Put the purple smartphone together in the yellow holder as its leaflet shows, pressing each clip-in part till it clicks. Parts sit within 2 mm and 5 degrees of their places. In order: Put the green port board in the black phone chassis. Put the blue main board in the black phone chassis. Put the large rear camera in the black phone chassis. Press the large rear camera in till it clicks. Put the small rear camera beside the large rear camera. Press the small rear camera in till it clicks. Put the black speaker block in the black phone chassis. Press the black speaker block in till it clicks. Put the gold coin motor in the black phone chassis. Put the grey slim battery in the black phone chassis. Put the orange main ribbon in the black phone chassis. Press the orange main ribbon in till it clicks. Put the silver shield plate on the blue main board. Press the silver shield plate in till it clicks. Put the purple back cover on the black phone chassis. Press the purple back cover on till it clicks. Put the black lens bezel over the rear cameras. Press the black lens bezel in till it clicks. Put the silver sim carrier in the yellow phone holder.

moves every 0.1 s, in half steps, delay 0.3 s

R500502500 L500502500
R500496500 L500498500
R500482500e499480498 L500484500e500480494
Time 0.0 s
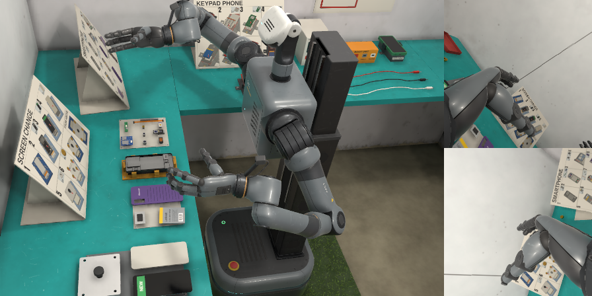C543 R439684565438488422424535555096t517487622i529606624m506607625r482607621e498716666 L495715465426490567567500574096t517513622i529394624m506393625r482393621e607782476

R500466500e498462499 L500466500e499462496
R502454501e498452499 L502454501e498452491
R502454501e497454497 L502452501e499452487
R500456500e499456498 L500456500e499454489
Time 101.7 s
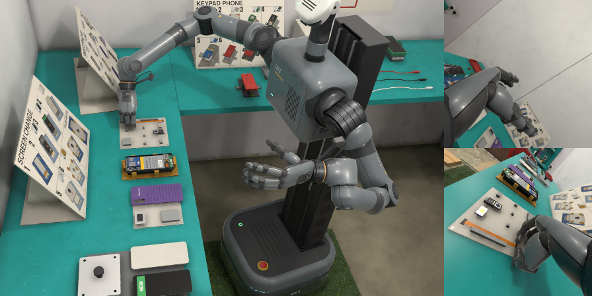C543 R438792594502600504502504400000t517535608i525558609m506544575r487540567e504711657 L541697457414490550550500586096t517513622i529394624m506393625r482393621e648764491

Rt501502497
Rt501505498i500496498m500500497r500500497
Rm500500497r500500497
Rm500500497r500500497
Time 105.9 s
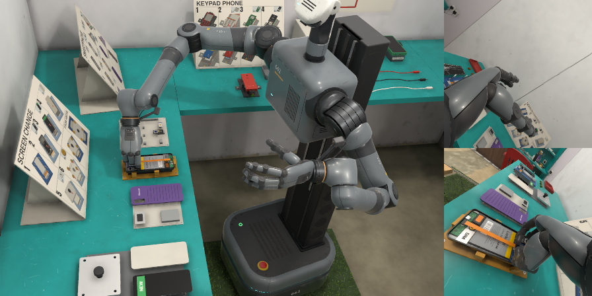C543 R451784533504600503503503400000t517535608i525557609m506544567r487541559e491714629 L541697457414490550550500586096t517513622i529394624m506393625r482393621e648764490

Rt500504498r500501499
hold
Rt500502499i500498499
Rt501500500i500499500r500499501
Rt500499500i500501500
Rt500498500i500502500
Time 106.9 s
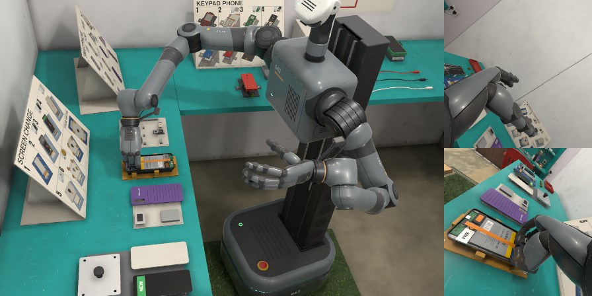C543 R451784533504600503503503400000t517534608i525557609m506544567r487541560e491715629 L541697457414490550550500586096t517513622i529394624m506393625r482393621e648764490

Rm500500505r500500504
hold
Rm500500502r500500502
hold
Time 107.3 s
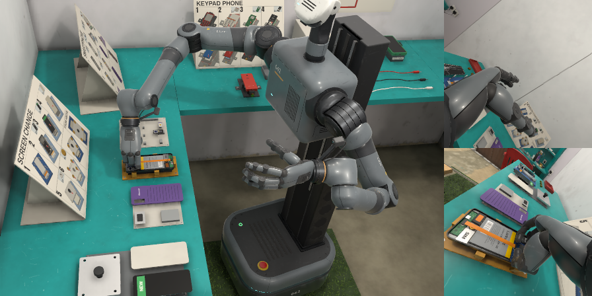C543 R451784533504600503503503400004t517532608i525561609m506544572r487540564e491715629 L541697457414490550550500586096t517513622i529394623m506393625r482393621e648764490

hold
R505494503t500496500i500505500
R513488506
R528490516501500503500
R544500524
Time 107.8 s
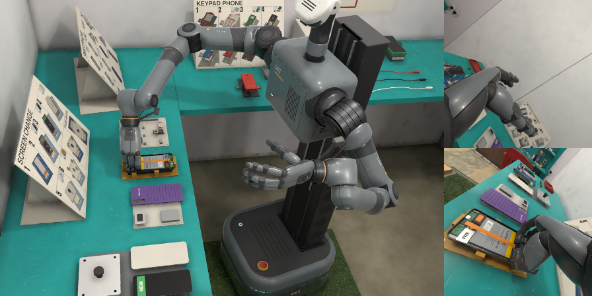C543 R451784533504600503503503400004t517532608i525560609m506544575r487540567e491715629 L541697457414490550550500586096t517513622i529394624m506393625r482393621e648764490

R549504527499500502500
R546506525499500502500
R531512518
R517518511500500500500e506492514
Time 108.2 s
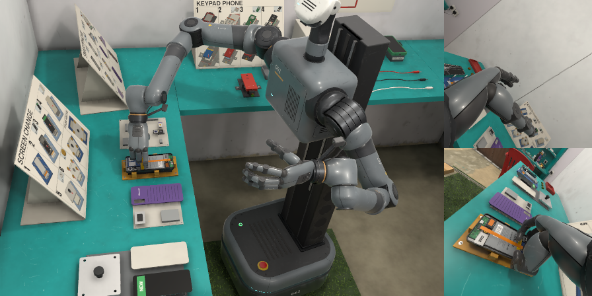C543 R458783537502600503503503400010t517528608i526565609m506544575r487540567e492712635 L541697457414490550550500586096t517513622i529394624m506393625r482393621e648764490

R505522503
R502524501
R501530503
R501534503t500499500
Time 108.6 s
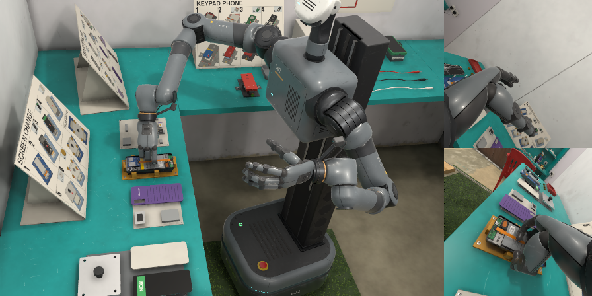C543 R463784540501600502502502400009t517528608i526565609m506544575r487540567e494711641 L541697457414490550550500586096t517513622i529394623m506393625r482393621e648764491

Ri500502502
Ri500503503
Rt500498502i500503504
hold
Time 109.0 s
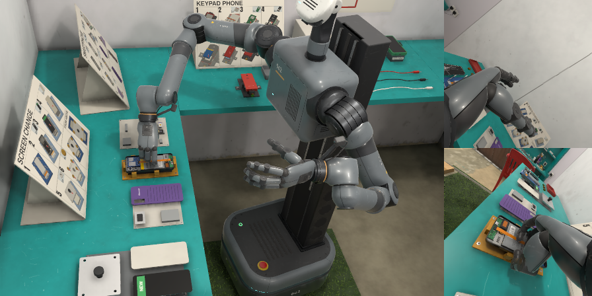C543 R463785540500600501502501400008t517528606i526563607m506544575r487540567e494712641 L542697458414490550550500586096t517513622i529394623m506393625r482393621e648764491

Ri500504504
Rt499498503i500504504
Ri500505505
Rt499498504
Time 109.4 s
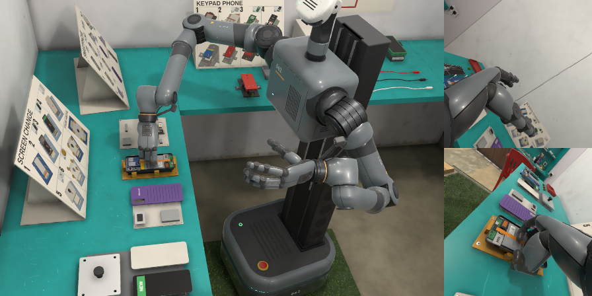C543 R463785540501600502502501400009t518528606i525563607m506544575r487540567e494712641 L541697458414490550550500586096t517513622i529394624m506393625r482393621e648764491

R502530505t500494504i501510505
R502520505t499490504i501515505
R503508504503500499500t499488504i501516504
R502492496499504502500t499488503i501516504
R500478487494510504500t500496500i501513503
R497478474488520505500t500502498i500502500
R499486466485528508500t501504498i500494498
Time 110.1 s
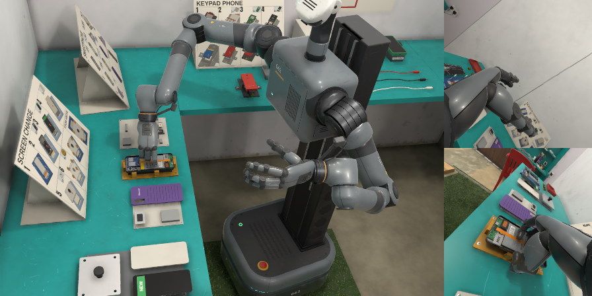C543 R463784540501600502502502400018t517522609i526569609m506544575r487540567e495711641 L541697458414490550550500586096t517513622i529394624m506393625r482393621e648764491

R499494462482530509500i499491497
R500496460480530508500
R501498458480530508500
R501498458479530510500
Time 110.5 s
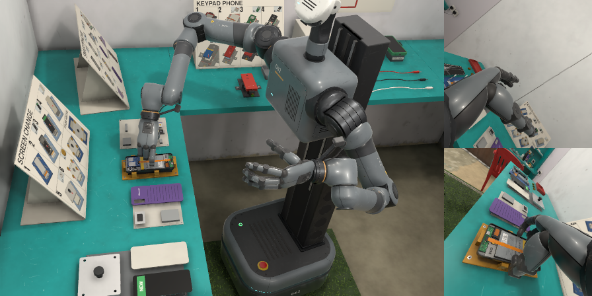C543 R463780535497600495488495401025t517519609i527578611m506544575r487540567e495711643 L541697457414490550550500586096t517513622i529394623m506393625r482393621e648764491

R500498460479532510500
R497498461479532510500
R498498459481532511500
R498498459482534509500e521576463
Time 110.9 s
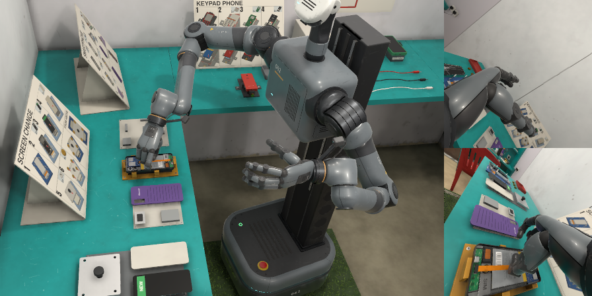C543 R463779526488598483467480408021t518520608i526572609m506544575r487540567e497723643 L541697457414490550550500586096t517513622i529394624m506393625r482393621e648764491

R497498456484534505500
R497500452487536503500
R497502449495536497500
R497506449499536493500
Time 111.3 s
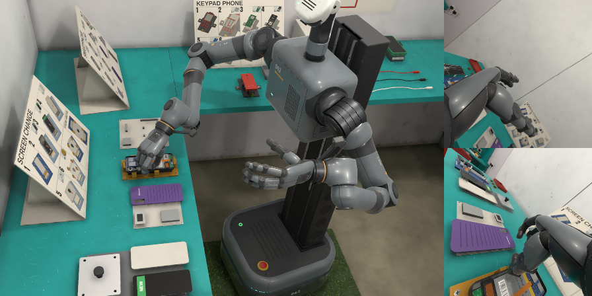C543 R462777517477594474448465422021t518520608i526572609m506544575r487540567e502740637 L541697457414490550550500586096t517513622i529394623m506393625r482393621e648764491

R496506451502536487500
R497510453505534485500
R496508455506532483500
R494508454507532481500
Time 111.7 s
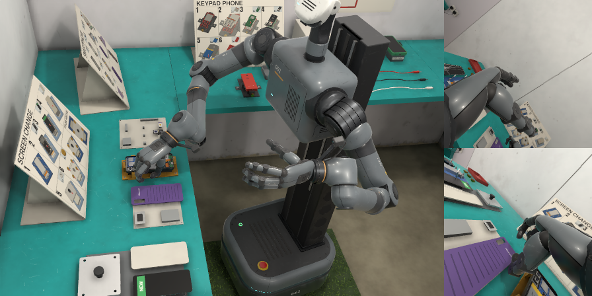C543 R461777506472593476428463441021t518520608i526572609m506544575r487540567e505751622 L541697457414490550550500586096t517513622i529394623m506393625r482393621e648764490

R494508454509532482500
R497508453509532482500
R497508453506532483500
R496508455506530483500e513462412
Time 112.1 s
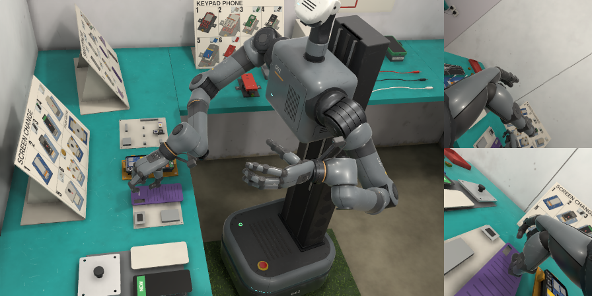C543 R460778496480597486412476460021t518520608i526572609m506544575r487540567e505752602 L541697457414490550550500586096t517513622i529394624m506393625r482393621e648764490

R494508459506530483500
R494510463505528485500
R498520472505520489500e517462439
R498530481504514493500e509468460
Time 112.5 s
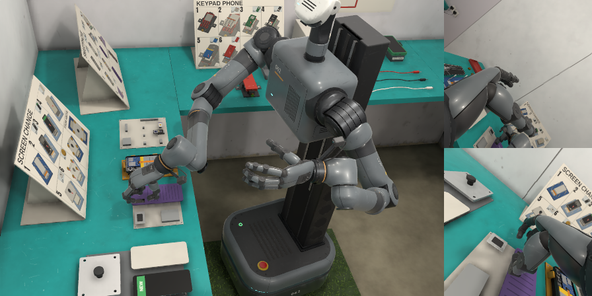C543 R459780487491600495402491481021t518520608i526572609m506544575r487540567e508746582 L541697457414490550550500587096t517513622i529394623m506393625r482393621e648764491

R497530492e502482483
R499522497e497492496
R498512499
R499506502500500500500
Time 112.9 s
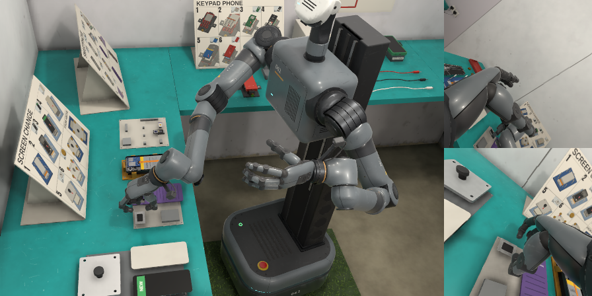C543 R459784480500600500400500498021t518520608i526572609m506544575r487540567e512738568 L541697457414490550550500587096t517513622i529394623m506393625r482393621e648764491

R500502500
hold
hold
hold
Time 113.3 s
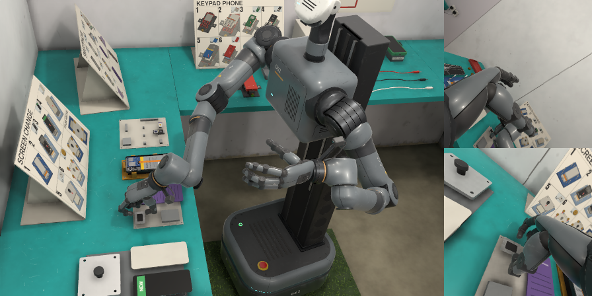C543 R459787480501600500400501498021t518520608i526572609m506544575r487540567e512737568 L541697457414490550550500586096t517513622i529394624m506393625r482393621e648764491

hold
R500510500
R500516500e495496502
R503516499e492494503
R500512500e494494504
Re497494501
hold
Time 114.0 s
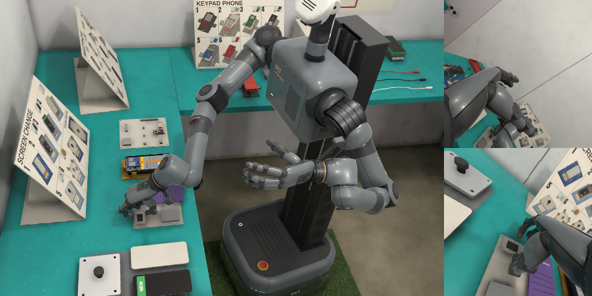C543 R459789480501600500400501498021t518520608i526572609m506544575r487540567e512737567 L541697457414490550550500586096t517513622i529394624m506393625r482393621e648764491

hold
hold
Rt500502500i500495500
hold
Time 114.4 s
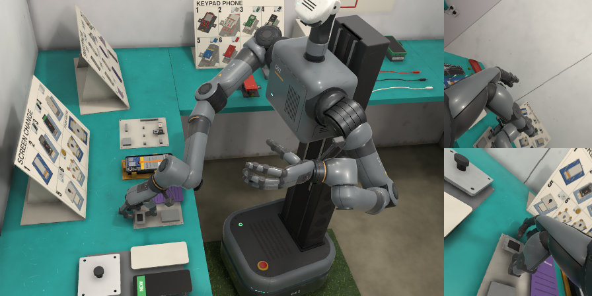C543 R459790480501600500400501498021t518520608i526572609m506544575r487540567e511736568 L541697457414490550550500586096t517513622i529394623m506393625r482393621e648764491

Ri500495500
Rt500503499i500495500
Rt500503500i500495500
Rt500504500i500495500
R500504500t500501499i500498499m500500499r500500499
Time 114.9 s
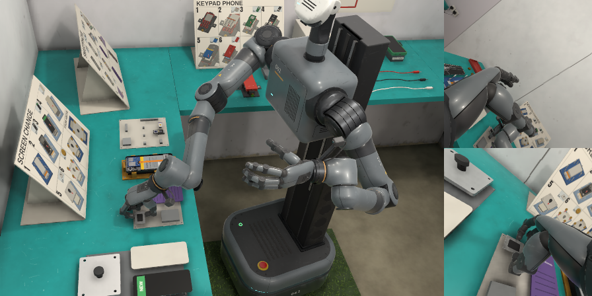C543 R459790480501600500400501498016t518522608i526567609m506544575r487540567e511736568 L541697457414490550550500586096t517513622i529394623m506393625r482393621e648764491

Rm500500497r500500497
hold
Rm500500497r500500497
Rm500500497r500501498
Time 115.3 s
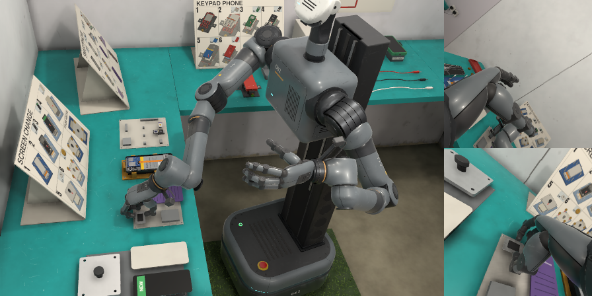C543 R459790480500600500400500498013t517524608i526564610m506544575r487540567e511736568 L541697457414490550550500586096t517513622i529394623m506393625r482393621e648764491

hold
hold
R500496500
R499486502
R498468508t500502500i500497499m500500499r500500499
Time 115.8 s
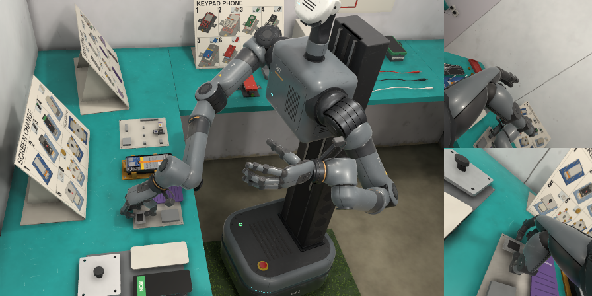C543 R459790480501600500400501498014t517524607i526564609m506544570r487541563e511736568 L541697457414490550550500586096t517513622i529394623m506393625r482393621e648764491

R495456522499500502500
R489460548
R481472573501500503500
R476484591500500504500e463522591
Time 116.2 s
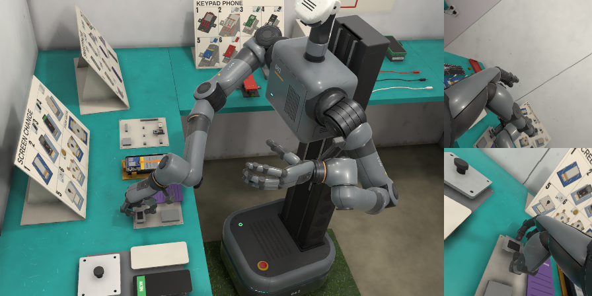C543 R459786481501600500400501498013t517524607i526564609m506544569r487541562e510736569 L541697457414490550550500586096t517513622i529394624m506393625r482393621e648764491

R475490597500500504500e467518596
R477496598500500504500e476516596
R477502598e486516594
R477508598501500503500e493514593
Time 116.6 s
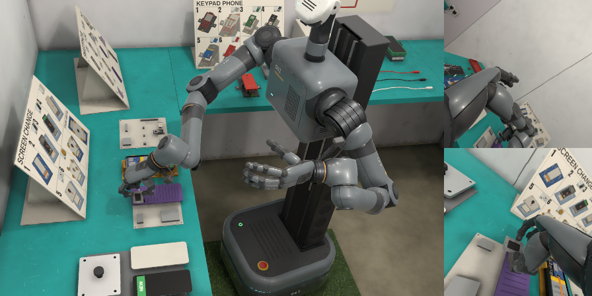C543 R455779495497600499400497498013t517525608i526564609m506544569r487541562e502740585 L541697457414490550550500586096t517513622i529394624m506393625r482393621e648764491

R476510596500500504500e497510590
R478512588e503508582
R481514578501500503500e506504572
R484516563501500503500e507500557
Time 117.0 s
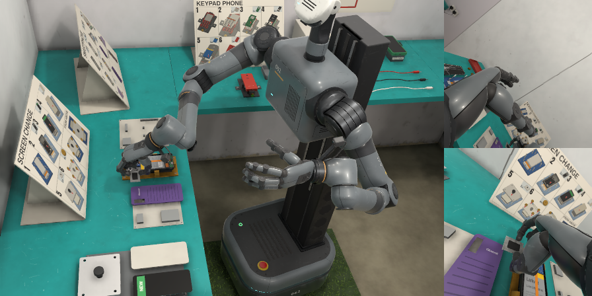C543 R450778516494600499400494498013t517525608i526564609m506544569r487541562e499743606 L541697457414490550550500586096t517513622i529394623m506393625r482393621e648764491

R488516550e509500545
R494514530e506500528
R495512513499502502500
R498510504
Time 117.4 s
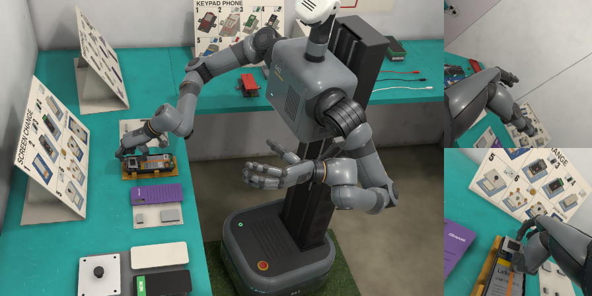C543 R446781533491600498400491498013t517525608i526564609m506544569r487541562e500745622 L541697457414490550550500586096t517513622i529394624m506393625r482393621e648764490

hold
hold
hold
hold
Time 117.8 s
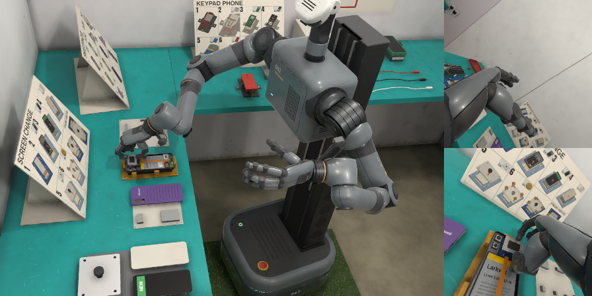C543 R445783538491600498400490499013t517525608i526564609m506544569r487541562e502745626 L541697457414490550550500586096t517513622i529394623m506393625r482393621e648764491

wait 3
R500502500496500498500
R500504500495500497500
R501504503494500499500
R501504503494500499500
R500506500494498499500
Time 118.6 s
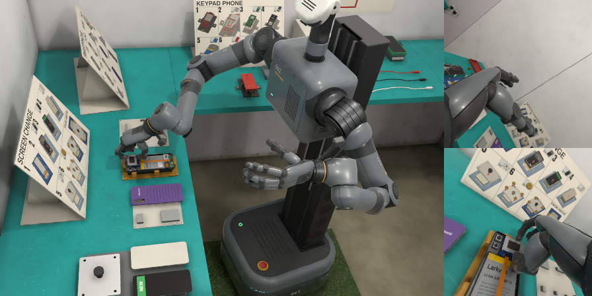C543 R445783537491600497400491499013t517525608i526564609m506544569r487541562e502746626 L541697457414490550550500586096t517513622i529394624m506393625r482393621e648764491

R500508500494498499500
R500508500
R500506500
hold
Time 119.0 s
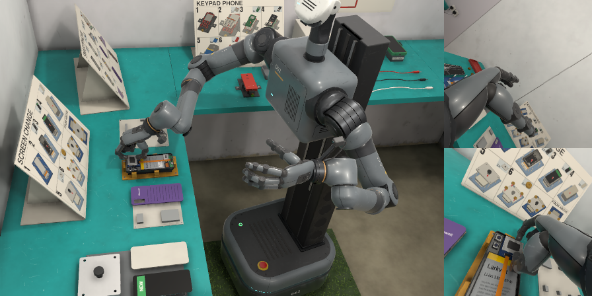C543 R445783537492599492400492498013t517525608i526564609m506544569r487541562e503746628 L541697457414490550550500586096t517513622i529394623m506393625r482393621e648764491

R500504500
hold
Rt501501499i500498499
Rt500501500i500499500
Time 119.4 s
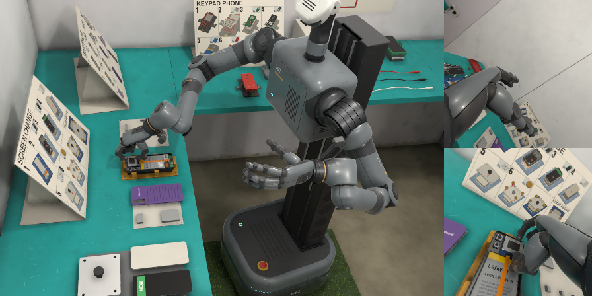C543 R445784537492599491400492498013t517525608i526564609m506544569r487541562e503747628 L541697457414490550550500586096t517513622i529394624m506393625r482393621e648764491

Rt500499500i500501500
Rt500498500
Rt500497500i500502500
Rt500497500i500503500
